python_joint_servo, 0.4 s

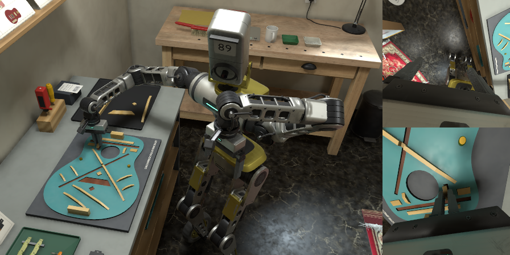R joints 28 70 -33 92 -104 88 -26, 396 -441 51, -3 6 -100, 61 -79 -7, 9. L joints -11 135 39 103 138 -97 37, 342 265 425, 0 0 -100, 0 -100 0, 110. Torso joints 436. Base. Camera 930 755 1181, -53 -56 -64, -74 67 3
right.servo_j([0.482, 1.223, -0.569, 1.605, -1.811, 1.536, -0.448])
right.gripper.move(0.009)
left.servo_j([-0.185, 2.355, 0.676, 1.802, 2.416, -1.696, 0.640])
left.gripper.move(0.110)
torso.move(0.436)
base.move(0.000, 0.000, 0.000)

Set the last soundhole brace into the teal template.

right.servo_j([0.469, 1.213, -0.577, 1.593, -1.822, 1.511, -0.454])
right.gripper.move(0.000)
